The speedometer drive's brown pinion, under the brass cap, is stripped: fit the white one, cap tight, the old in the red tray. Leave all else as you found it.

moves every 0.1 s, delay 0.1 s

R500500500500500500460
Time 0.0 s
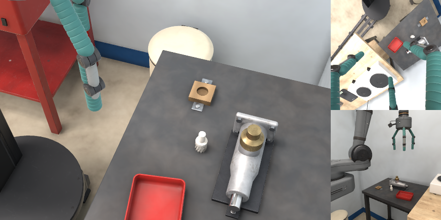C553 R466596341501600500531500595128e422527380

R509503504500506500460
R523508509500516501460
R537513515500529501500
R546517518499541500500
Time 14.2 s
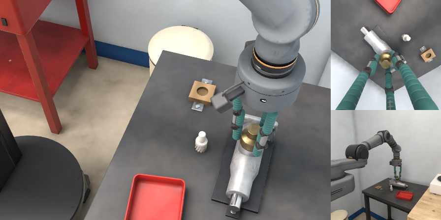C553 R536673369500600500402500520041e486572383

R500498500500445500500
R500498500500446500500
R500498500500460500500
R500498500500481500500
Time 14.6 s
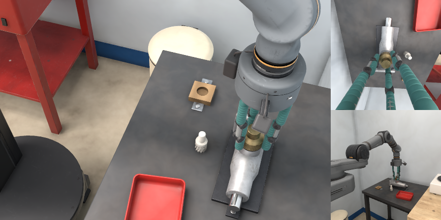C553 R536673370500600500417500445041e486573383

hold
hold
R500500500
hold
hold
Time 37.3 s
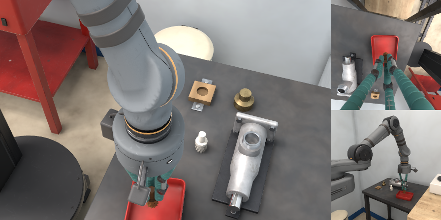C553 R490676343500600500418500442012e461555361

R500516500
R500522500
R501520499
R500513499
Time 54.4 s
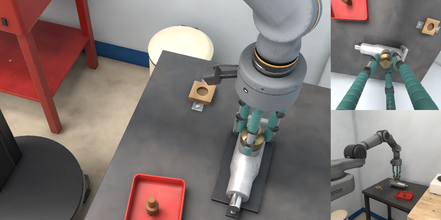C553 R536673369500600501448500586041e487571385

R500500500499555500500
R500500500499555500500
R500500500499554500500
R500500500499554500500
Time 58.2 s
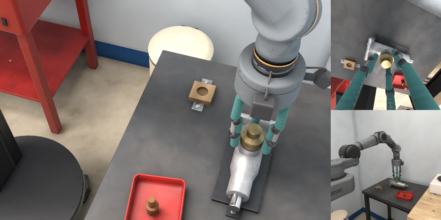C553 R536673370500600500577500436051e489573391

R500500499501446500500
R500500499500446500500
R500500500500445500500
R500500501501445500500
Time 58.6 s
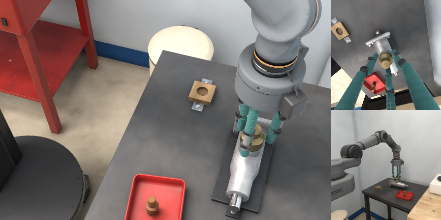C553 R536673369500600500599500511051e488571389

R500500500501446501500
R500500500500446501500
R500500500500446500500
R500500500501446500500
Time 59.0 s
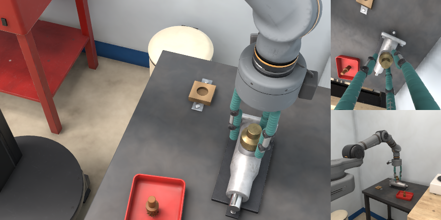C553 R536673370500600500560500580051e488571388

R499500500501446500500
R500500500501446500500
R500500500500445500500
R500500500500445500500
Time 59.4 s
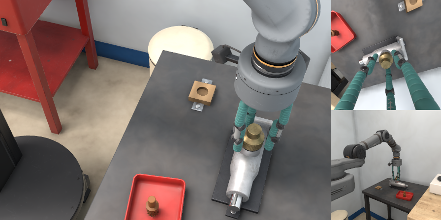C553 R536673370500600500485500599051e488571386

R500500500500449500500
R500500499500468500500
R500500500
hold
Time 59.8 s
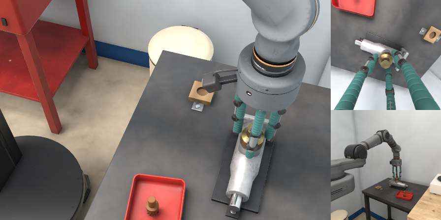C553 R536673369501600500426501567051e487571385

hold
R500500500500500501460
R500500500500500501460
R500500500500500500460
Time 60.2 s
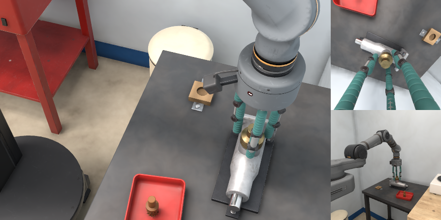C553 R536673370500600500425500566051e487571385

R500500500500500500460
R500500500500500500460
R500500500500500500490
R500500500500500500490
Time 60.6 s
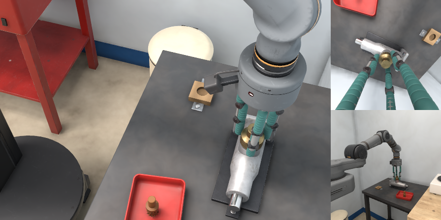C553 R536673370500600500425500566042e487571385

R500500500500500500490
R500500500500504500500
R500500500500523500500
R500500500500543500500
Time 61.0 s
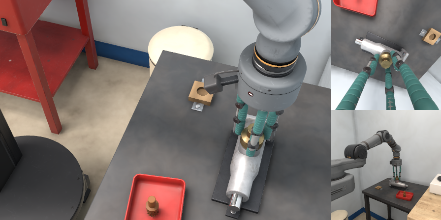C553 R536673369500600500426500568041e487571385

R500500500500552500500
R500500500500554499500
R500500500499554499500
R500500500499554500500
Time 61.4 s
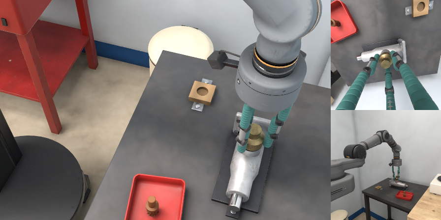C553 R536673369500600500488500599041e488571386

R500500500499555500500
R500500500499555500500
R500500500499554500500
R500500500499554500500
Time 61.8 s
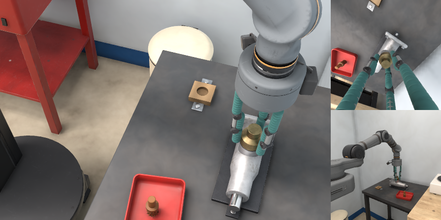C553 R536673369500600501563500577041e488571387

R500500500499555500500
R500500500499555500500
R500500500499554500500
R500500500499554501500
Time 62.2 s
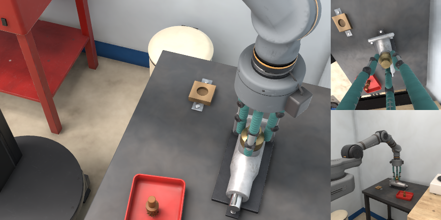C553 R536673369501600501600499508041e488571389

R500500500499554501500
R500500500499554501500
R500500500499555501500
R500500500499555501500e500507508
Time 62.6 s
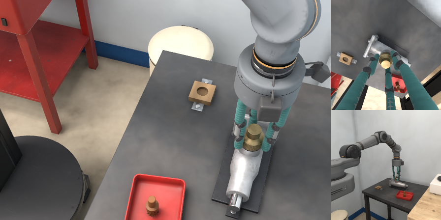C553 R536673369501600501575500434041e488572390

R500500500499554501500
R500500500499554501500
R500500500500555501500
R500500500500551501500
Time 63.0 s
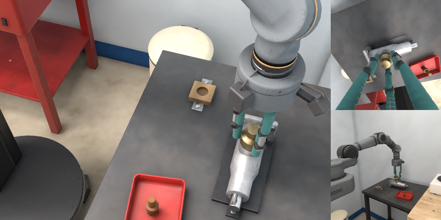C553 R536673369501600500504500400041e488575393

R500500501500532501500
hold
R500500501500502501500
hold
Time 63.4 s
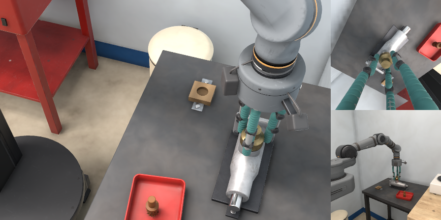C553 R536673369501600500456500410041e488576394

hold
R500500500500500500510
hold
hold
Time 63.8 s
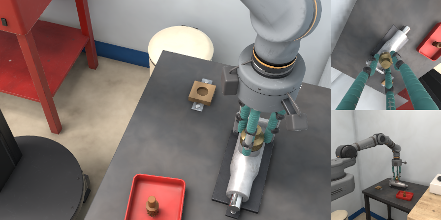C553 R536673369501600500456500410043e488576394

hold
R499500500500496501500
R500500500500477501500
R500500500500457500500
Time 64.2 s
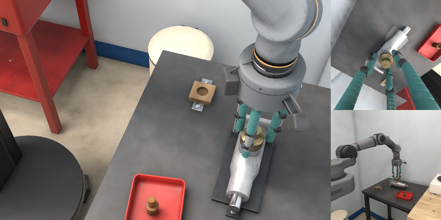C553 R536673370500600500462500408051e488576394

R500500500500448500500
R500500500500446500500
R500500500501445500500
R500500500501445500500
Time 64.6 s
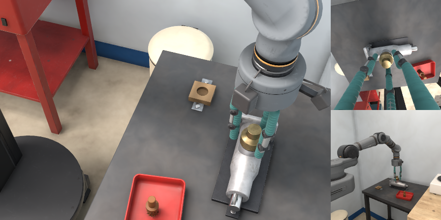C553 R536673370500600499536500407051e489574393

R500500500501446500500
R499500500500446500500
R500500499500446500500
R500500500501446500500
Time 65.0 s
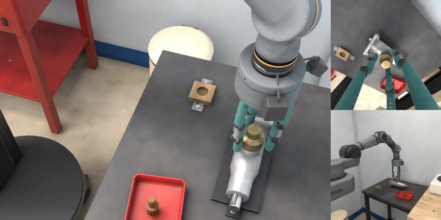C553 R536674370500600499592500462051e489572391

R500500500501446500500
R500500500500446500500
R500500500500445500500
R500500500501445500500
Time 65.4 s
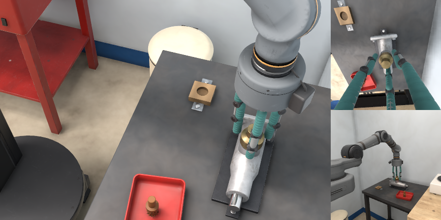C553 R536673370500600499592500540051e488571389

R500500500501446501500
R500500500500446501500
R500500500500446500500
R500500500501446500500
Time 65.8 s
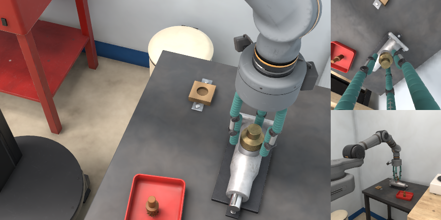C553 R536673370500600499534501594051e488571387

R499500500501446500500
R500500500501445500500
R500500500500445500500
R500500500500449500500
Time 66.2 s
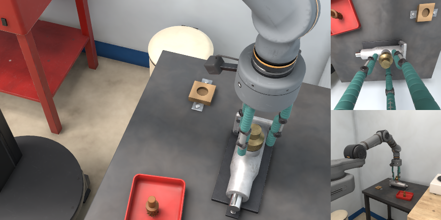C553 R536673370500600500455500589051e487571386

R500500500500468500500
hold
hold
hold
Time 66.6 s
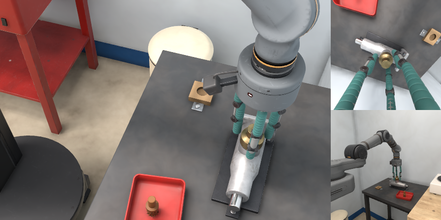C553 R536673369500600500425501566051e487571385

R500500500500500500460
R500500500500500500460
R500500500500500500460
R500500500500500500460
R500500500500500500490
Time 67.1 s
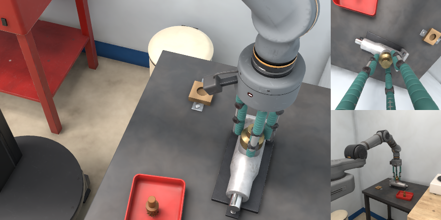C553 R536673370500600500425500566042e487571385

R500500500500500500490
R500500500500500500490
hold
R500500500500512500500
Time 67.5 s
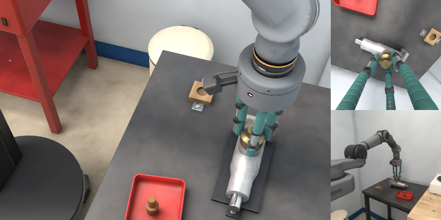C553 R536673369500600500425501566041e487571385

R500500500500534500500
R500500500500549500500
R500500500500554500500
R500500500500554500500
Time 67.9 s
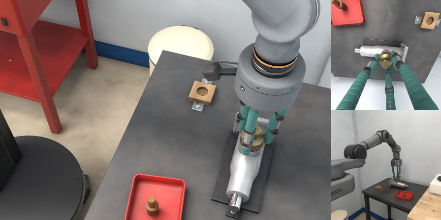C553 R536673369500600500459500591041e487571385

R500500500500554500500
R500500500500555500500
R500500500500555500500
R500500500500554500500
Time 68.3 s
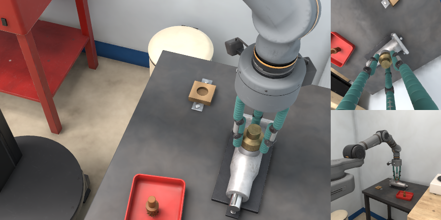C553 R536674369500600500537500593041e488571387

R500500500499554500500
R500500500499555500500
R500500500499555500500
R500500500499554500500
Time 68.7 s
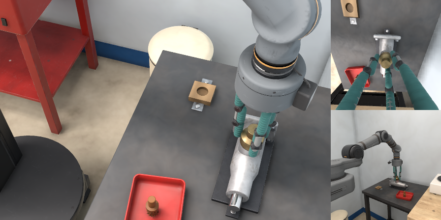C553 R536674369500600500593500537041e488571388

R500500500499554500500
R500500500499554500500
R500500501499555500500
R500500501499555501500
